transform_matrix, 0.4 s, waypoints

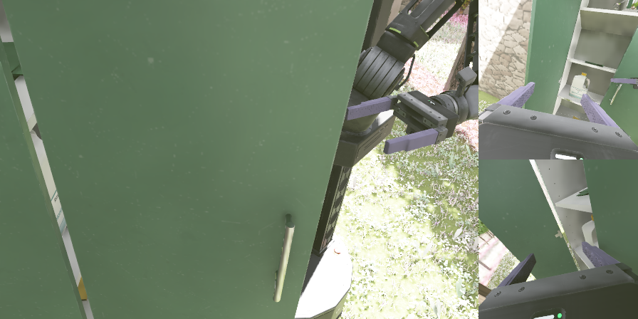R 485 -175 1154, 78 55 -29, 52 -83 -18, 110. L 353 319 1157, 87 -48 -10, -48 -88 0, 110. Camera 974 520 1502, -63 -51 -58, -66 75 6
right matrix: 0.340 0.525 0.781 0.485 0.015 -0.833 0.553 -0.175 0.940 -0.177 -0.290 1.154; gripper: 0.110
left matrix: 0.083 -0.478 0.874 0.353 -0.049 -0.878 -0.476 0.319 0.995 -0.004 -0.096 1.157; gripper: 0.110

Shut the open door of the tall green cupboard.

right matrix: 0.506 0.643 0.574 0.406 0.234 -0.743 0.627 -0.149 0.830 -0.183 -0.527 1.154
left matrix: 0.336 -0.440 0.833 0.437 -0.152 -0.898 -0.413 0.384 0.929 0.012 -0.369 1.164
